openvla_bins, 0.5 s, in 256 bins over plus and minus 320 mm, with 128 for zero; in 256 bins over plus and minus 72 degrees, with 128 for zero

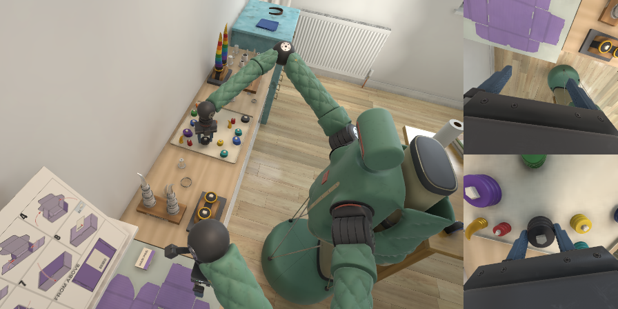R -142 -79 1423, -10 63 77, 97 -12 23, 51. L -69 311 715, -10 63 77, 23 -74 64, 110. Base. Camera 1102, 10 -63 -77

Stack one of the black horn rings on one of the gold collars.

135 140 85 134 90 81 95 128 128 128 128 128 128 255 128 128 128
